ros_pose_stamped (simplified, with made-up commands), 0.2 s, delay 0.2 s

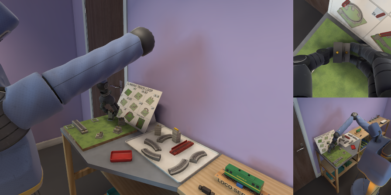R 700 258 73, 34 24 -91, 57 -82 -1, 27, tips 0 -26 175, 15 23 178, -15 24 177. Camera 98 -824 566, 63 72 -29, 76 -66 2
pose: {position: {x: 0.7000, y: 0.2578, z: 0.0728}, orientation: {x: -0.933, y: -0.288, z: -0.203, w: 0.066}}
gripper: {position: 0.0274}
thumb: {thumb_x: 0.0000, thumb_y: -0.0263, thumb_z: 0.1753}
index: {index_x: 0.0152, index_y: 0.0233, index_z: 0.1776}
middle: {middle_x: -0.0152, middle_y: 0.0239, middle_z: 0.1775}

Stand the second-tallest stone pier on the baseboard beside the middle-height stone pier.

pose: {position: {x: 0.6981, y: 0.2582, z: 0.0670}, orientation: {x: -0.934, y: -0.287, z: -0.202, w: 0.063}}
gripper: {position: 0.0124}
thumb: {thumb_x: 0.0000, thumb_y: 0.0034, thumb_z: 0.1625}
index: {index_x: 0.0152, index_y: -0.0009, index_z: 0.1680}
middle: {middle_x: -0.0152, middle_y: 0.0007, middle_z: 0.1681}
